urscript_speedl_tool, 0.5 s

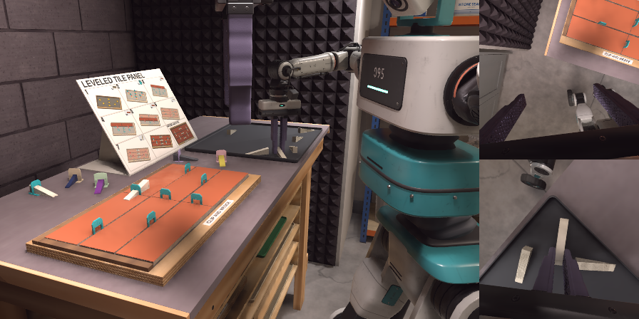R 127 358 1216, 0 100 0, -97 0 -23, 14. L -5 84 501, 0 100 0, -8 0 100, 128. Base. Camera 1277, 0 31 95, 100 1 0

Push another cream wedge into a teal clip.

speedl(in_tool([0.000, 0.000, -0.028, 0.00, 0.00, 0.00]), a=5) # right
rq_move(255) # right
speedl(in_tool([0.000, 0.000, 0.000, 0.00, 0.00, 0.00]), a=5) # left
rq_move(0) # left
set_base([0.000, 0.000, 0.000])
